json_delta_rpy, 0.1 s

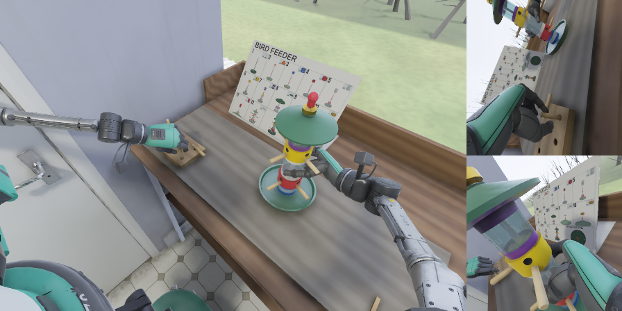R 581 -2 1074, -45 80 -40, 87 49 -1, 43, tips 16 16 124, 25 71 124, 8 75 124, -10 43 56, -22 41 51. L 436 316 1011, 41 18 -89, -70 69 -18, 10, tips 16 -30 124, 15 -65 125, 6 -44 75, -10 -40 66, -21 -39 60. Base. Camera 200 -159 1538, 48 47 -74, 69 -73 -1

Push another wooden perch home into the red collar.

{"right": {"grip": 0.29}, "left": {"position": {"x": -0.1, "y": 0.6, "z": -3.0}}}
